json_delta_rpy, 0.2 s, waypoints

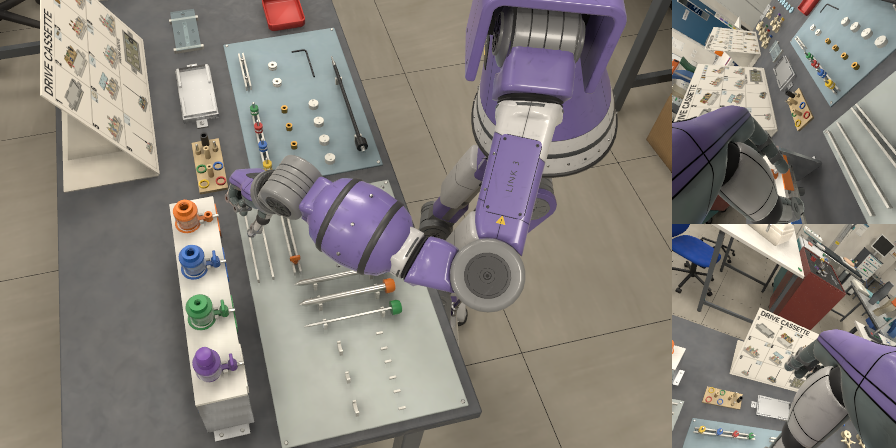R 355 3 480, 0 0 -100, 100 0 0, 96, tips 15 -12 123, 21 106 124, 4 106 125, -13 107 122. L 411 279 168, 29 16 -94, -47 88 0, 17, tips 15 -25 124, 15 -69 125, 6 -45 72, -10 -40 66. Base. Camera 191 944 1141, 6 -57 -82, -99 -11 0

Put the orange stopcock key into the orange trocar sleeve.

{"right": {"position": {"x": 0.4, "y": 0.0, "z": -0.1}}, "left": {"position": {"x": -20.5, "y": -20.2, "z": -18.6}, "rotation": {"roll": -4.0, "pitch": 6.8, "yaw": 21.3}, "thumb": {"thumb_x": 0.2, "thumb_y": 0.2, "thumb_z": 0.0}, "index": {"index_x": -0.4, "index_y": 0.1, "index_z": -0.2}, "middle": {"middle_x": -0.4, "middle_y": 1.0, "middle_z": 0.4}, "ring": {"ring_x": 0.0, "ring_y": 0.0, "ring_z": 0.1}}, "base": {"forward": 0.2, "left": 0.0, "turn_left": 0.0}}
